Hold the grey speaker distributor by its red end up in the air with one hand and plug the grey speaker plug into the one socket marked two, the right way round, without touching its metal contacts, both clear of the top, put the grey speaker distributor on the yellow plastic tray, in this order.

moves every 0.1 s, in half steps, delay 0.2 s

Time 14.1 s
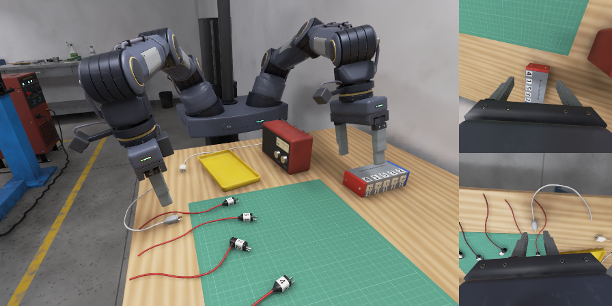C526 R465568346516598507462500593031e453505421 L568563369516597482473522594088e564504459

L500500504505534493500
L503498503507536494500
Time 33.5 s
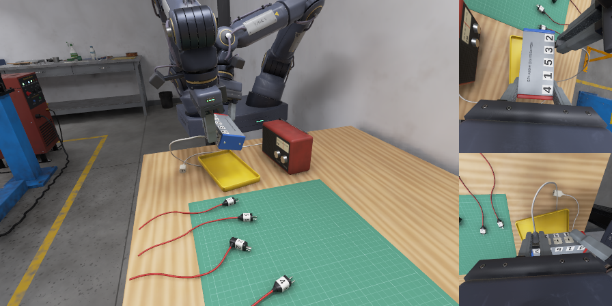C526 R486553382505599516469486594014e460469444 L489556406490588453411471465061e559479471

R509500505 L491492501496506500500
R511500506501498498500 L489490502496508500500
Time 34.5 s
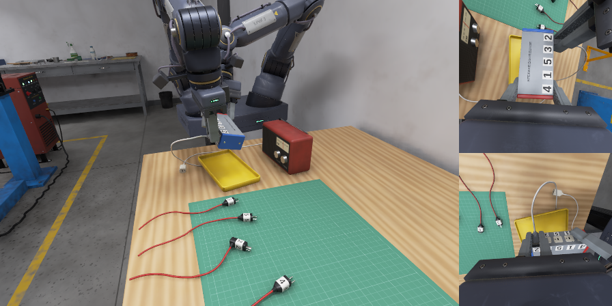C526 R487553382503598517467485593014e461470443 L488555406490588454411472465061e558479471

R511502504500502496500 L492492499492510504500
R509500505 L496494500495508502500
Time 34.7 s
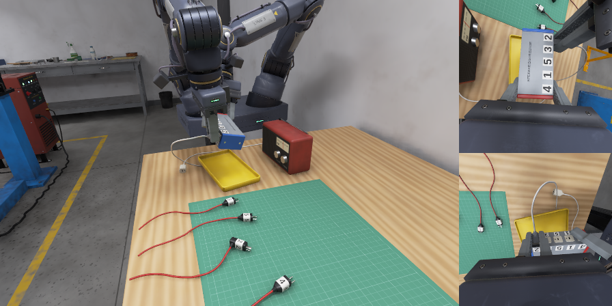C526 R487553382504598517466485593014e461470443 L488555406490588454411472465061e558479471

R505498504499504497500 L497496501495504502500
R501498503 L502498501497502501500
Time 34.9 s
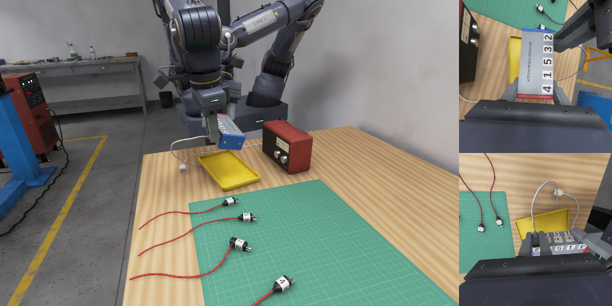C526 R487553382504599517467486593014e461469443 L488555406490588454410472466061e558479471

R499498502498504499500 L504498501
R497498501 L506500502497500501500
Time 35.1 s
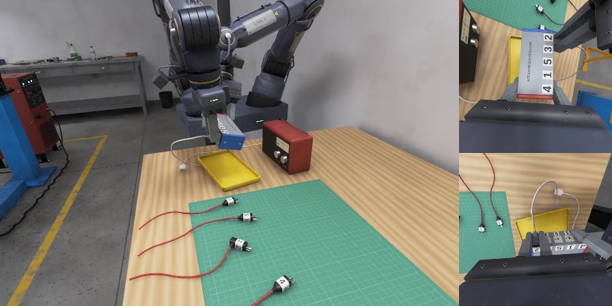C526 R487553382505599516468486594014e461469444 L488555406490588453411471466061e558479471

R499496502
L501498503500498500500
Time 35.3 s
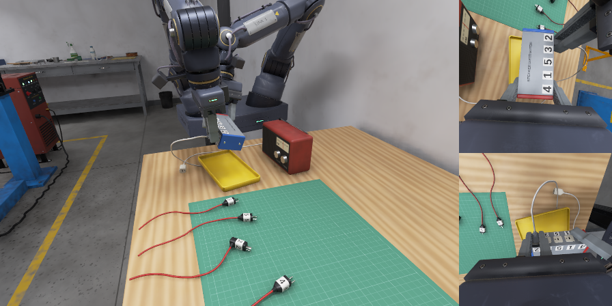C526 R487553382505599516469487594014e461469444 L489556406489587452410471467061e559479472

R503500503500500500500 L497494503500500500500
R509502505503498499500 L492492504497504501500
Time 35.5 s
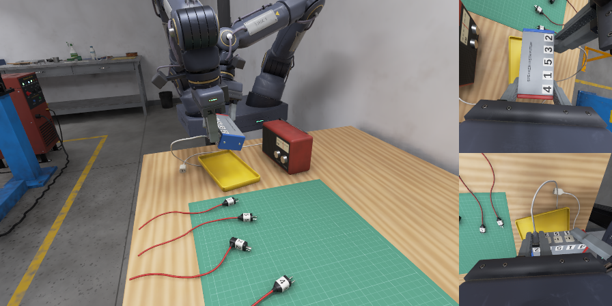C526 R487553382505599516469487594014e461469444 L489556405489587452410471467061e559479472

R511502506503496499500 L489490502497506501500
R512502507 L487488501496508500500
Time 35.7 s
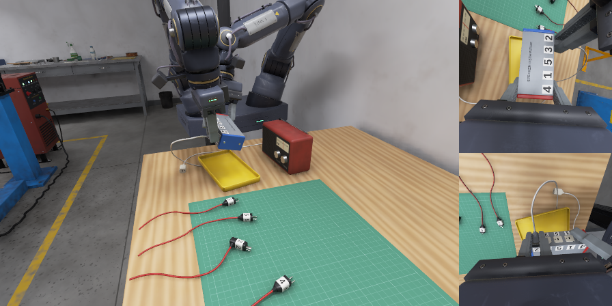C526 R487553382505598517469486594014e461469443 L489556406489588453411471466061e559479471

R511500506 L490490503495508502500
R509500505499500497500 L493492502495508502500
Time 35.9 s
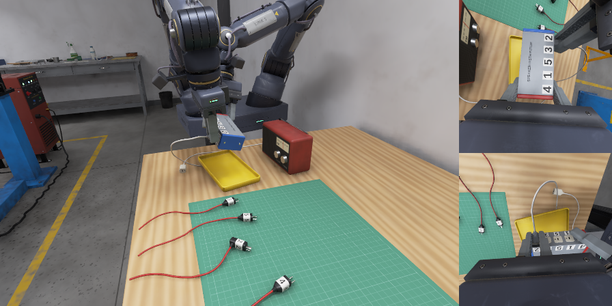C526 R487553382504598517468485594014e461470443 L488556406490588453411472465061e558479471

R507500505499502497500 L497494501495506502500
R503498503 L499496502497502501500
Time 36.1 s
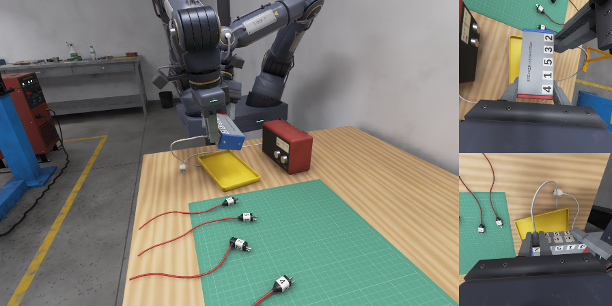C526 R487553382504599517468486594014e461469443 L488556406490588453411471466061e558479471

hold
R503498503500502500500
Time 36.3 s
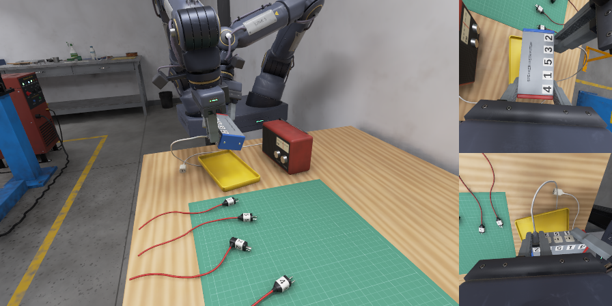C526 R487553382505599516468486594014e461469444 L488556406490588453411471466061e558479472

hold
hold
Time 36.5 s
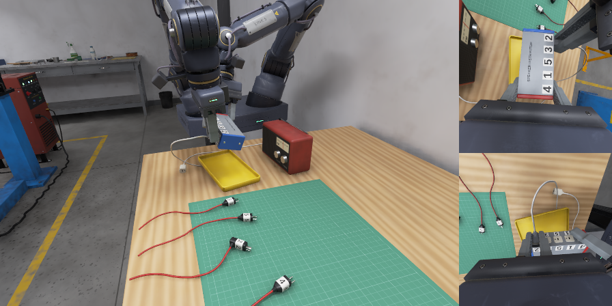C526 R487553382505599516469486594014e461469444 L488556406490588453411471466061e558479472

R507500505501498498500 L495494502497504501500
R511502506 L490492503497506501500
R514502507501498498500 L487488501495510502500
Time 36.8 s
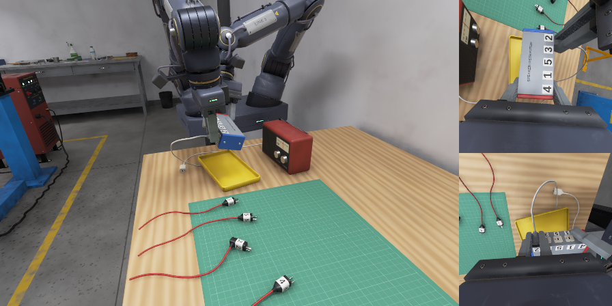C526 R487553382505599516469486594014e461469443 L488556406490588453411471466061e558479472

R516502508501496496500 L482486502
R518504509 L480484501494514504500
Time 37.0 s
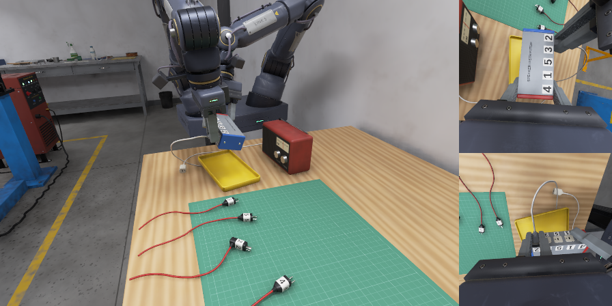C526 R487553382504599517468486594014e461469443 L488556406490588453411472465061e558479471

R518506509501498496500 L478484500
hold
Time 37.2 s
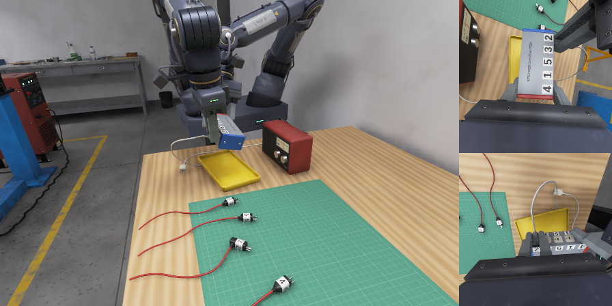C526 R487553383504598517467485593014e461469443 L488555406490588454411472465061e558479471

hold
R516502508 L485488501490512503500
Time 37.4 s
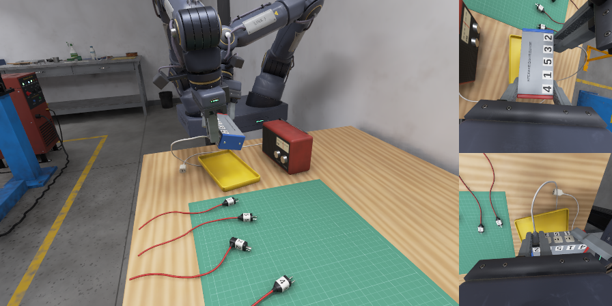C526 R487553383503598517467485593014e461470443 L488555406490589455411472465061e558479471

R513500505500502496500 L489492500492510504500
R507500503499504497500 L496496499494508504500
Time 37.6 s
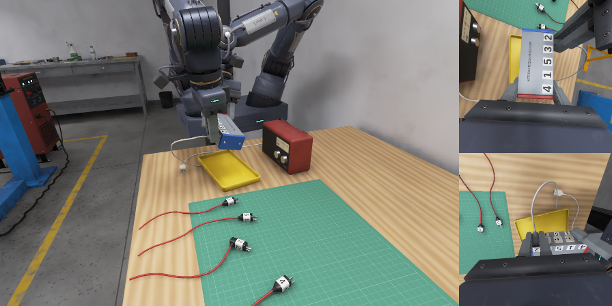C526 R487553383503598517466485593014e461470443 L488555406491589454411472465061e557479471

R503498503499504497500 L500498500495504502500
R503498503 L502498501
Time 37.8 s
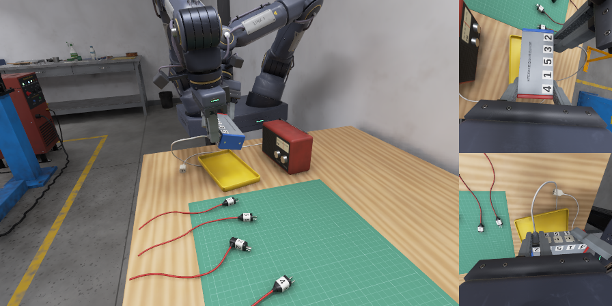C526 R487553382504599517467486593014e461469443 L488555406490588453411472465061e558479471

hold
hold
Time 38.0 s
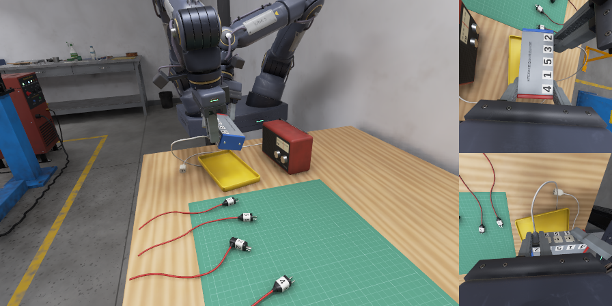C526 R487553382504599516468486594014e461469444 L488556406490587452411471466061e558479472

hold
R502498505500500500516
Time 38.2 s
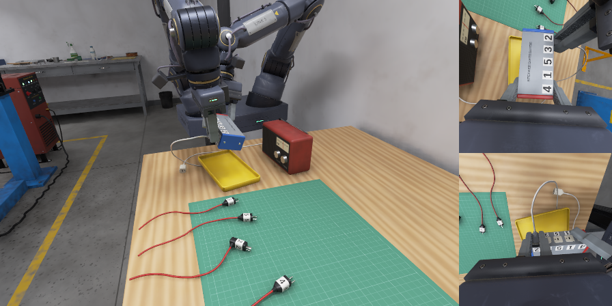C526 R487553382505599516468486594014e461469444 L488556406489587452410471466061e558479472

hold
hold
hold
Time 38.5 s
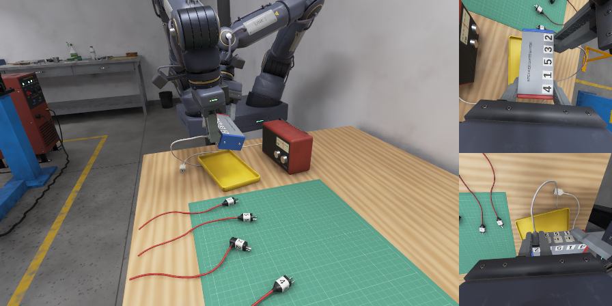C526 R487553382505599516468486594014e461469444 L488556406489587452411471466061e558479472

R501498503 L501498503500500500500
hold
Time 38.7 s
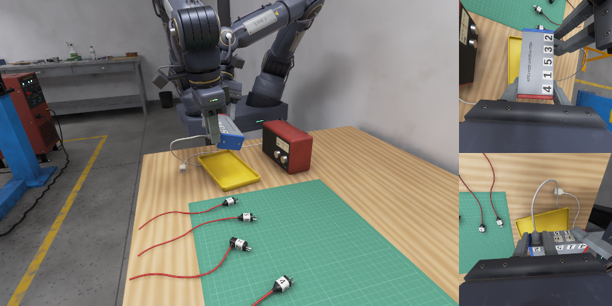C526 R487553382505599516468486594030e461469444 L488555405489587452410470467061e558479472

R497492501
R491482496
R479466488498502499500 L503504503500498494500
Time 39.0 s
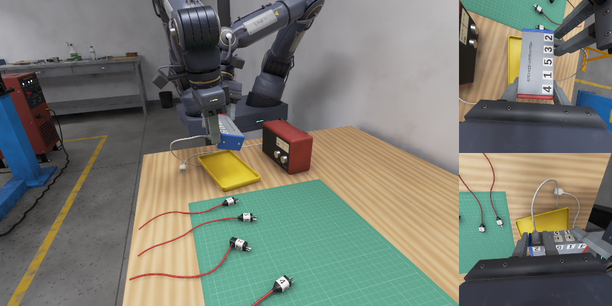C526 R487553382505599516468486594030e461469444 L488556406489587453410471467061e558479472

R468450482496506500500 L504520501500496483500
R461438479491510501500 L506542502499494474500
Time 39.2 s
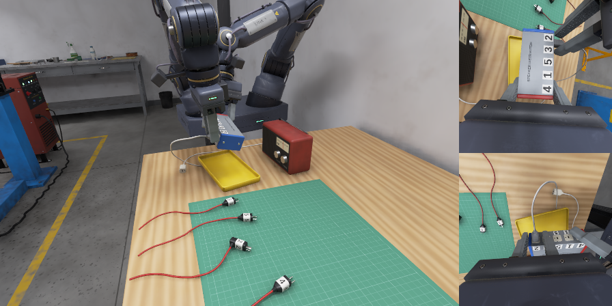C526 R486550381505599516468486594030e460469444 L488556406489587453410471467061e557479471

R460436476489512502500 L506564502497494467500
R465444478489510502500 L508564501493494467500e433532479
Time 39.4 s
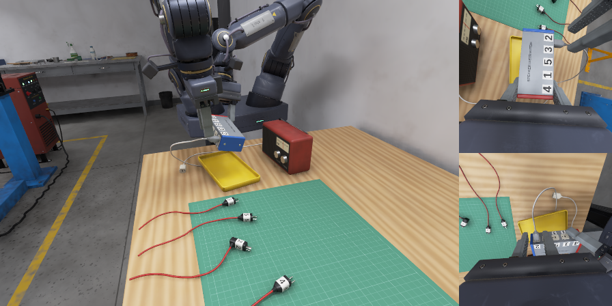C526 R482544379505599514471488595030e458467445 L489559405497588453409478465061e552480470

R476460485490510503500 L508548501492494471500
R488476493493508502500 L506526500494496481500
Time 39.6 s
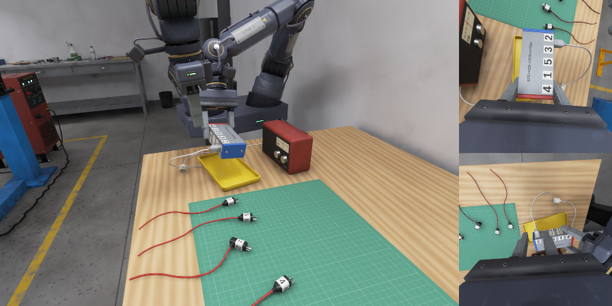C526 R477538376505599509475492597030e456466447 L489567405510587452408490463061e544484468

R496490499 L503508503497498490500
hold
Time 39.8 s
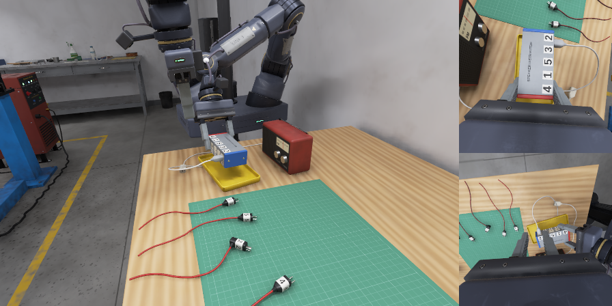C526 R475534374505600506479495598030e455465448 L490572405519585450408498461061e540486467

R501498503 L501496503
hold
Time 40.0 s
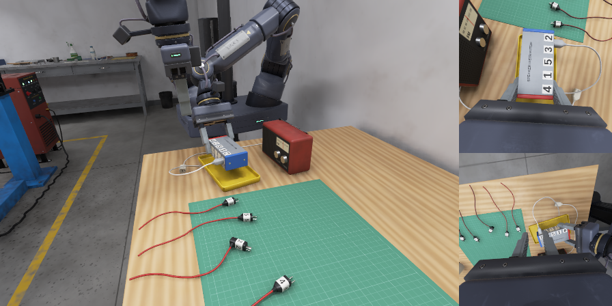C526 R475533374505600505480496598030e455465448 L490572405521584450408500461061e539486467

hold
hold
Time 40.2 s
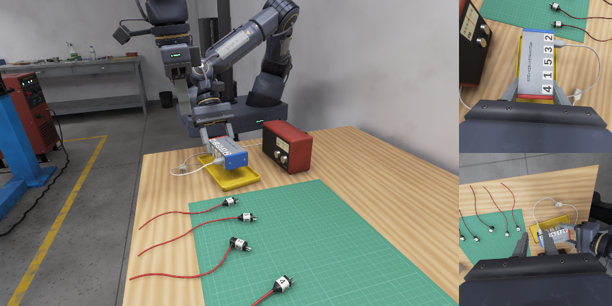C526 R475534374505600505480496598030e455465448 L490572405521584450408500461061e539486467

L501512503
L501526503500498500500
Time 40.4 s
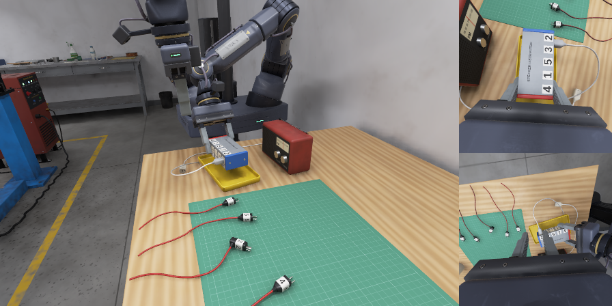C526 R475533374505600505480496598030e455465448 L490572405521584450408500461061e539486467

L501532503
L500528500
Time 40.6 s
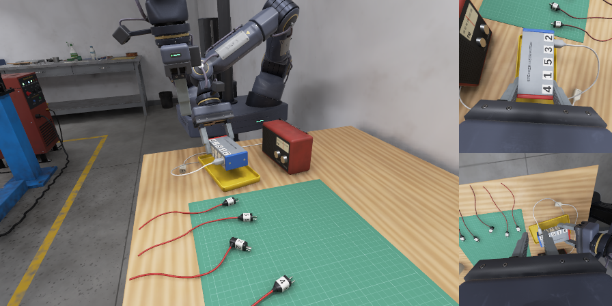C526 R475533374505600505480496598030e455465448 L490574405522584450408500460061e538487466

L501522503
L501512503
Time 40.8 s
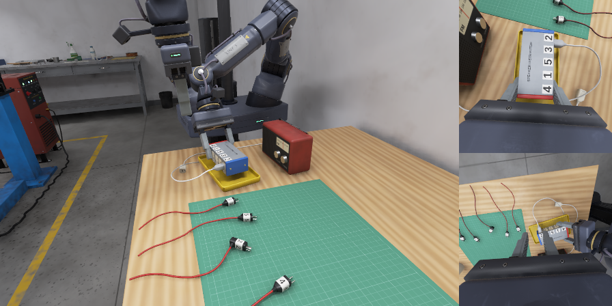C526 R475534374505600505480496598030e455465448 L490578405522584450408500460061e537489465

hold
hold
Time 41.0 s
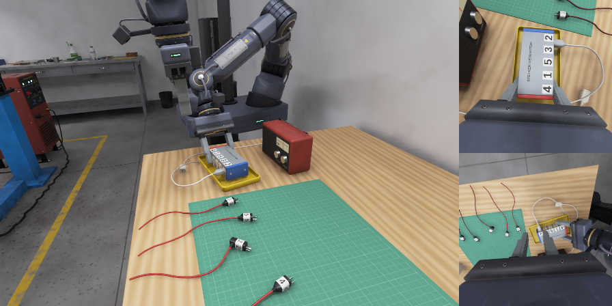C526 R475534374505600505480496598030e455465448 L490580405522584450408500460061e536490465

hold
L501502503499500502510
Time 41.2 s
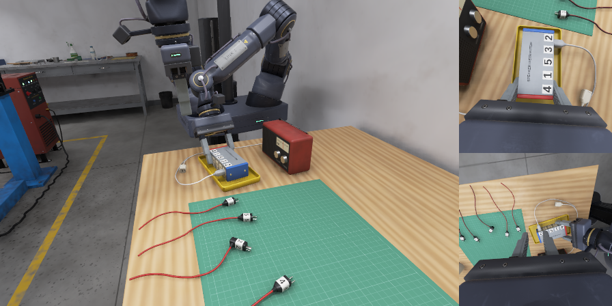C526 R475533374505600505480496598030e455465448 L490580405522584450408500460061e536490465

L501502503499500502508
hold
hold
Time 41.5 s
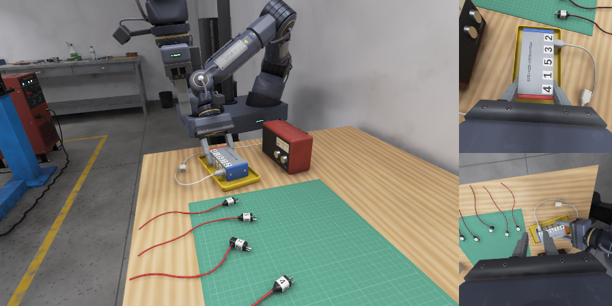C526 R475533374505600505480496598030e455465448 L490580405522584450408500460061e537490465

hold
hold
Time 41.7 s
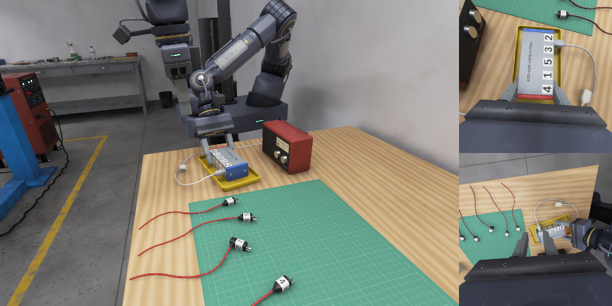C526 R475534374505600505480496598030e455465448 L490580405522584450408500460066e537490465

L501496503
L500482506
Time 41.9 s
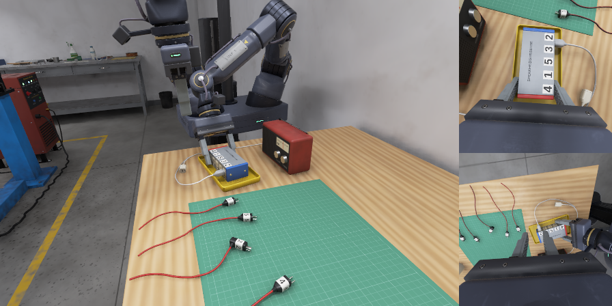C526 R475534374505600505480496598030e455465448 L490581405522584450408500460069e537490465

L498462512
L496438522501500503500
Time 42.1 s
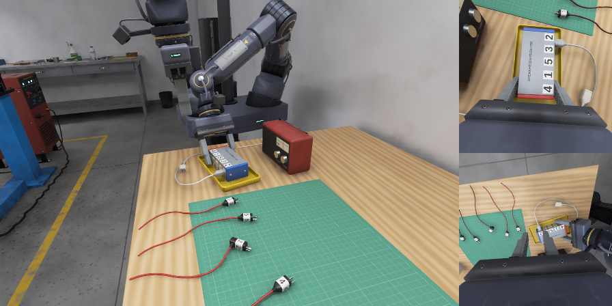C526 R475534374505600505480496598030e455465448 L490580405522584450408500460069e537489465

L498422533504500506500
L503420544508502514500e552456526
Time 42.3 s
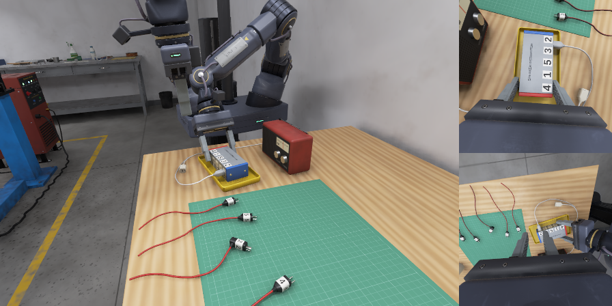C526 R475534374505600505480496598030e455465448 L490575407521584450408499460069e538485468

L506430552512504519500
L507452545512504519500
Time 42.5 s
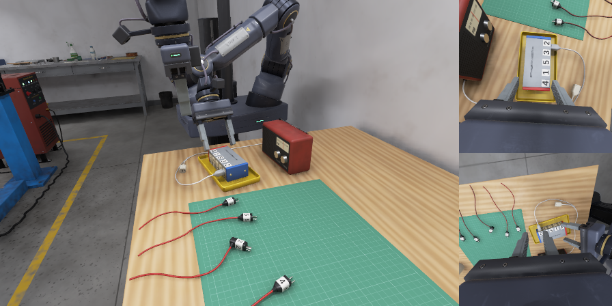C526 R475533374505600505480496598030e455466448 L489566411518586452408497460069e544480471

L504470534509504516500
L504486518505502508500
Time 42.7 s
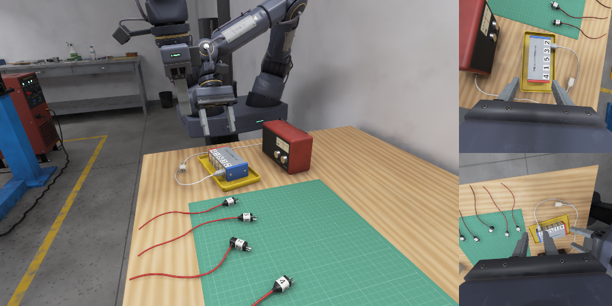C526 R475533374505600505480496598030e455466448 L490559416511589455408492461069e550476474

L502496507503500503500
hold
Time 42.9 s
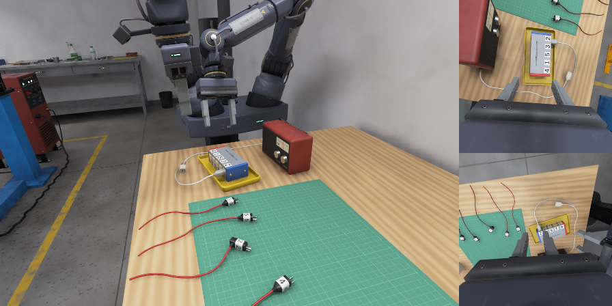C526 R475533374505600505480496598030e455466448 L490557419505590458408488462069e553475475

hold
hold
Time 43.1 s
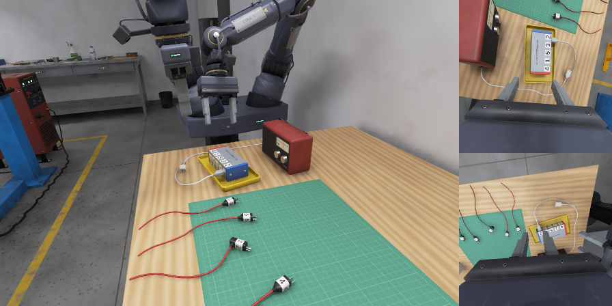C526 R475533374505600505480496598030e455466448 L490557419505591458408488462069e553475475

hold
hold
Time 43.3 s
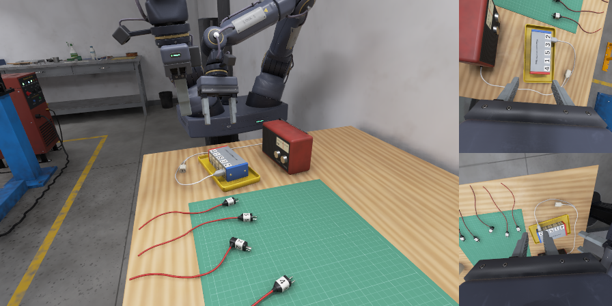C526 R475534374505600505480496598030e455466448 L490557419505591459408488462069e553475475

hold
hold
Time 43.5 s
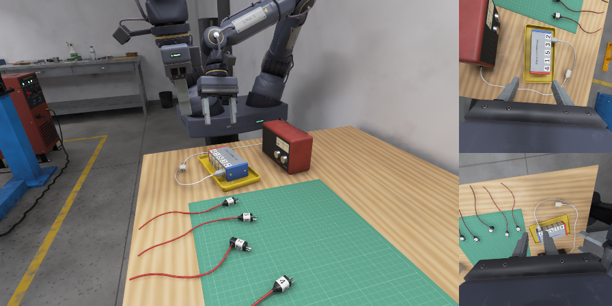C526 R475533374505600505480496598030e455466448 L490557419505591459408488462069e553475475

hold
hold
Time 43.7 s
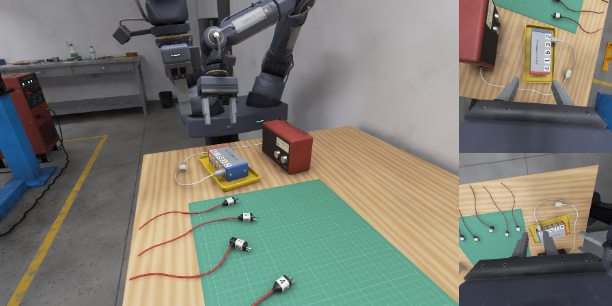C526 R475533374505600505480496598030e455466448 L490557419505591459408488462069e553475475

hold
hold
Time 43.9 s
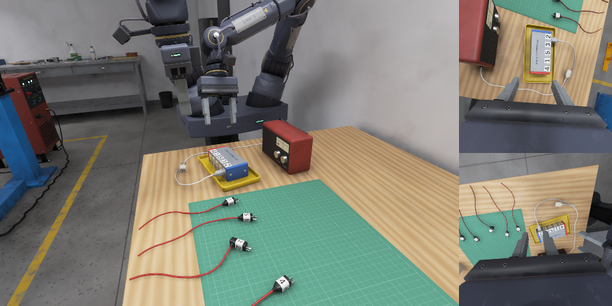C526 R475533374505600505480496598030e455466448 L490557419505591459408488462069e553475475

done
